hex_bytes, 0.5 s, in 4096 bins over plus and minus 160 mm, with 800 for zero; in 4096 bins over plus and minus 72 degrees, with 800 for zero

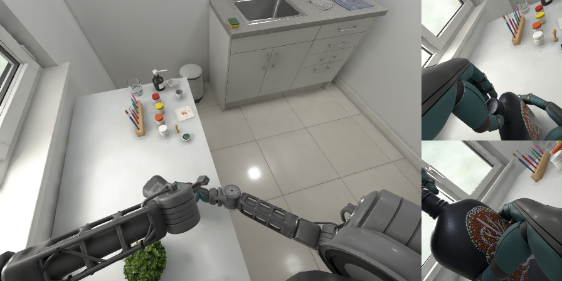R -139 687 138, -82 5 -57, -57 -2 82, 96, tips 15 -13 122, 22 113 120, 4 111 123, -12 111 120. L -139 553 139, -1 100 1, 81 1 -59, 30, tips 15 -23 124, 21 -67 126, 4 -69 125, -13 -69 122. Base. Camera 814, 0 85 52, 100 0 0

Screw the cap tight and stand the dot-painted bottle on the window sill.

8008008008008008000358008008008008008008008008008008008007FD80B8087FA7F8884BF580181880180080F7F5800861801800871801800800800
